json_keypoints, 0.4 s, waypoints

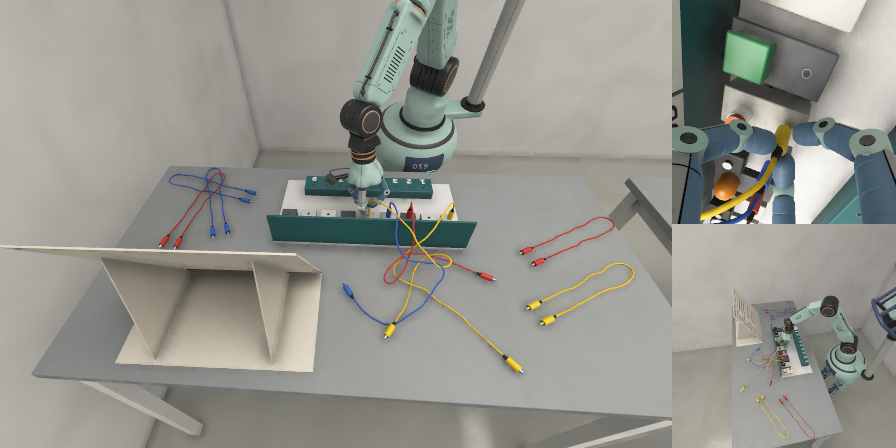R 365 -277 67, 18 8 -98, -91 38 -13, 14, tips 0 -15 132, 15 9 142, -11 6 132. Base. Camera 968 -420 688, -67 6 -74, 11 99 -2
{"arm": {"points": [344.2, -286.7, 184.7, 380.8, -283.4, 69.2, 349.7, -270.3, 64.7], "thumb": [0.0, -15.4, 131.9], "index": [14.6, 8.5, 141.8], "middle": [-11.2, 6.3, 132.4]}, "base": [0.0, 0.0, 0.000]}

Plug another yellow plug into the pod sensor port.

{"arm": {"points": [344.2, -285.9, 177.4, 374.0, -280.3, 60.9, 355.7, -272.7, 58.3], "thumb": [0.0, -10.5, 129.3], "index": [14.5, 9.1, 141.9], "middle": [-5.2, -0.5, 127.4]}}
